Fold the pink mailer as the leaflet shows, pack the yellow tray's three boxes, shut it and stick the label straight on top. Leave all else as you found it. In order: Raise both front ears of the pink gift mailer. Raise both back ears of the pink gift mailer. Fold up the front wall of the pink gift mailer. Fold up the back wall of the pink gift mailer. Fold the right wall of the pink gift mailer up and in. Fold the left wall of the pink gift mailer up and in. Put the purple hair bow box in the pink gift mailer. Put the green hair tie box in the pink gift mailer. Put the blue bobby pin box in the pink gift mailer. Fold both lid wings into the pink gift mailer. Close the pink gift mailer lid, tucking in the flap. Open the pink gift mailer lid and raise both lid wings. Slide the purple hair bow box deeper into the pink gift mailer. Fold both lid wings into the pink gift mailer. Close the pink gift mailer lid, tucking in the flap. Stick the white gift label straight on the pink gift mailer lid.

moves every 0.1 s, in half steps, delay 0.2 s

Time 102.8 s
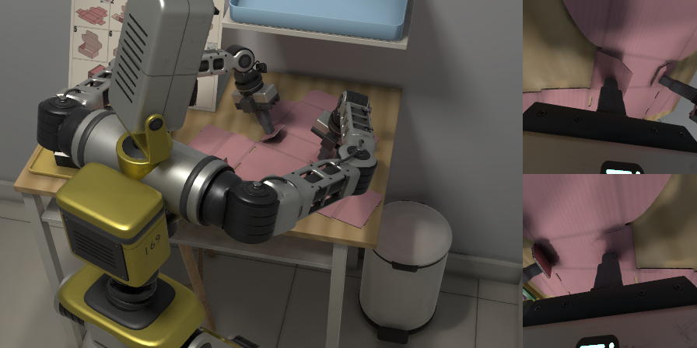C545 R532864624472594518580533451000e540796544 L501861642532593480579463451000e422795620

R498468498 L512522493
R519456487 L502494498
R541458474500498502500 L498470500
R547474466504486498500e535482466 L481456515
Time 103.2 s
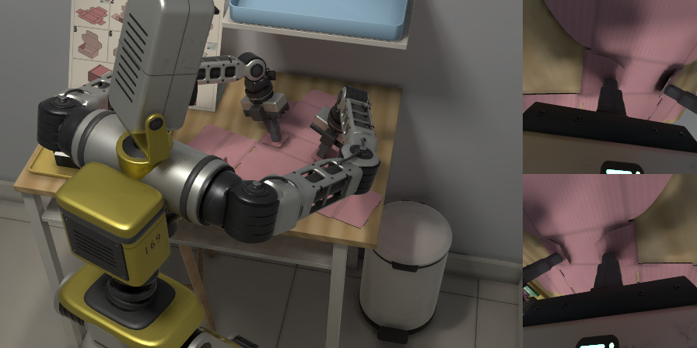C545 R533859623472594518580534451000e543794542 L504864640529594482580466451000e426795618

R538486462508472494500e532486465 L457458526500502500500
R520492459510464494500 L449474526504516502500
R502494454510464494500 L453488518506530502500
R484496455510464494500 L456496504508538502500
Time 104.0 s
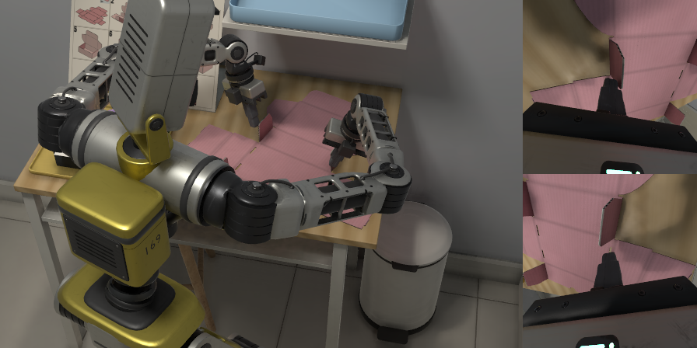C545 R535854607472594517595530495000e555791526 L488854643522596482560472425000e411790625

R451500514510466494540 L480492461508538502500
R451500520510466494540 L484488461508538502500
R453500520510464492540 L486484459508536504500
R453500522510464494540e483496531 L490482458508536504500
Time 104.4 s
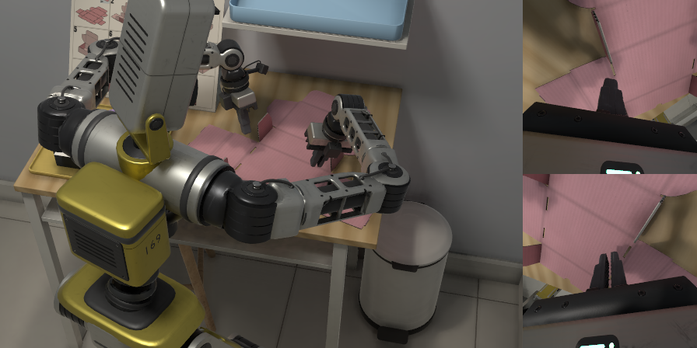C545 R524853609472594517594524522037e553792529 L484852634515597483537479409000e406788626

R453500522510464494540 L492482460508538502540
R453500520510466494534 L490484460508538502540
R451500520510466494500 L486486461508536502540
R453500522510464492500 L482490461508536502540e494482504
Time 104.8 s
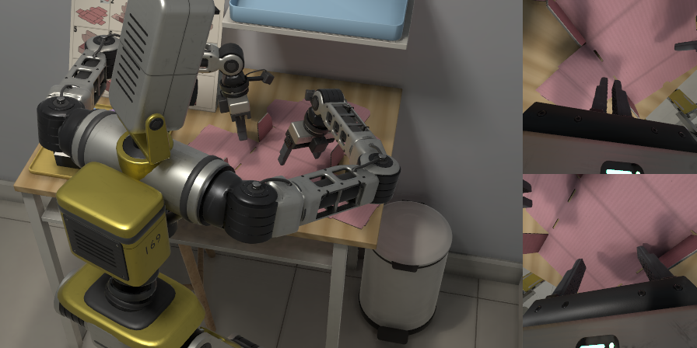C545 R514853613472595516586517549110e549792536 L482849625509599486510486402039e406786627

R453500522510464492500 L480496461510538504540e494486502
R453500520512466493500 L476498461510538504521e494490502
R455504520512466493500 L476500461508536502500
R467520513510464494500 L474502465508536502500
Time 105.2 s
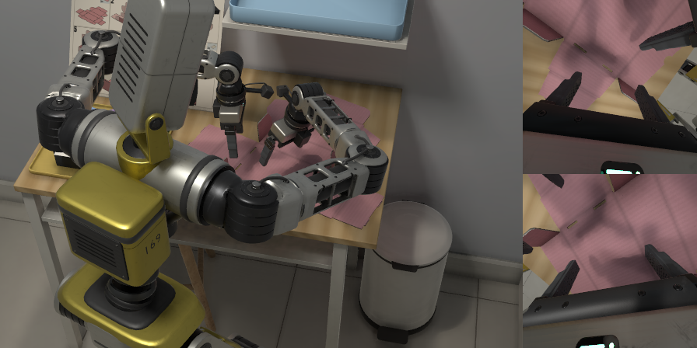C545 R505853617473595516572509569110e545792541 L478847618504600491486492401100e405783627

R480530509510468494500 L474502465508538502500
R492526502506480496500 L474502463508538504500
L476502465508534504500
L485500479504520502500
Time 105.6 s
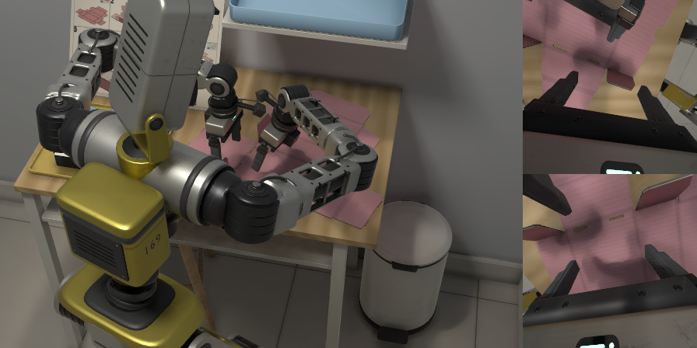C545 R498858620474595516553500585110e540795545 L472848609501600498455498411100e402782627

hold
L500500500500500500500
hold
R500504500 L500506500
R500520502 L500532502
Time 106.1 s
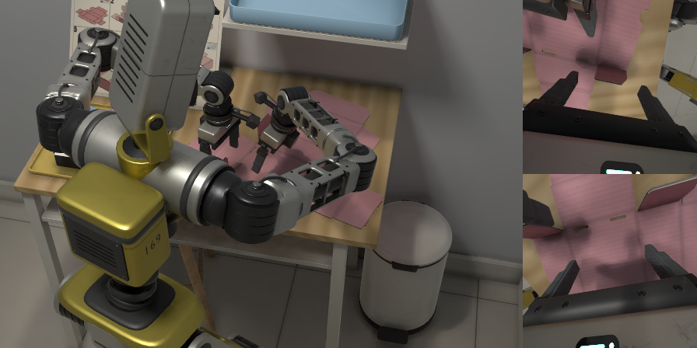C545 R498858620474595516553500585110e540795545 L470848606500600500448500415100e402782627

R500538504 L502560504500500500496
R500538502 L502564504
R500530500 L504548504500500500495
R500524498 L506526508
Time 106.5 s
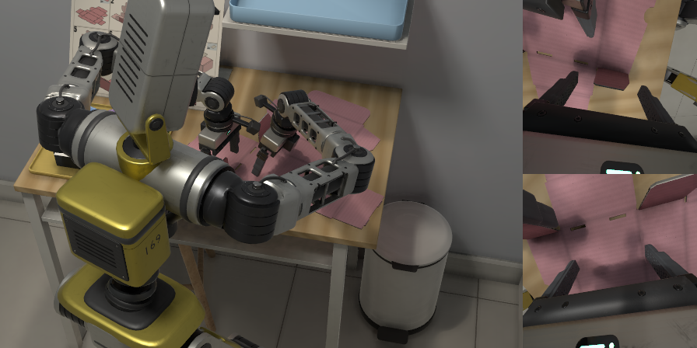C545 R498864620474595516553500585110e538798545 L470856606500600500448500415096e403787627

R500530498e494508500 L509508514500500500497
R500532496e494506502 L509498516
L511494518
L511486520
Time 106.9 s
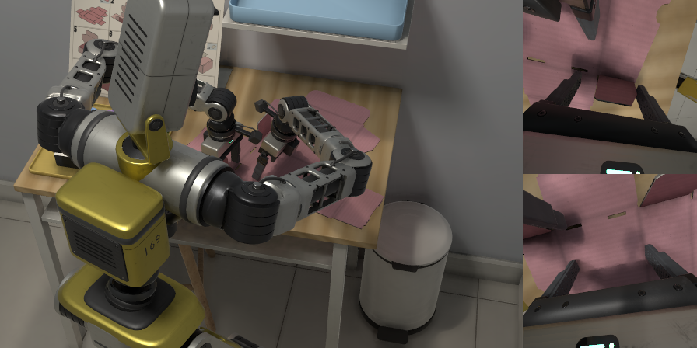C545 R498865620474595517553499585110e538798545 L471861608499600500447500415090e404788626

L513478521
L515474527
L519474533
L524474539
